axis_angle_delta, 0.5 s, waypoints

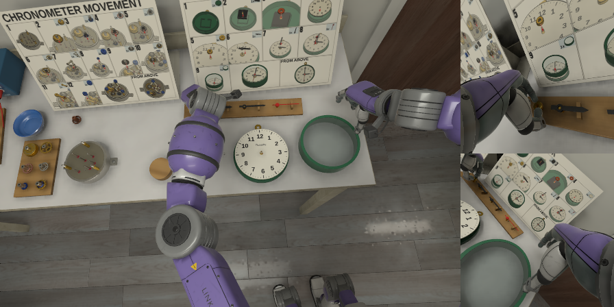R 561 -149 103, 0 0 -100, 99 13 0, 56, tips 15 -2 125, 15 95 125, 6 44 74, -10 40 66. L 731 223 17, 1 0 -100, -93 -36 -1, 7, tips 17 -30 107, 18 -60 108, 6 -43 75, -10 -40 66. Base. Camera 300 179 777, 33 0 -94, -24 -97 -8

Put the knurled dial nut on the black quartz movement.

right position: 0.0 0.0 0.0; gripper: 5.6; index: 0.0 0.1 0.0; middle: 0.0 0.0 -0.1; ring: 0.0 0.0 0.0
left position: 0.0 0.0 3.6; rotation: 0.72 0.44 -0.54 0.1; gripper: 0.0; thumb: 0.1 -0.5 -0.2; index: 0.1 0.6 -0.3; middle: 0.0 0.0 -0.5; ring: 0.0 0.0 -0.4
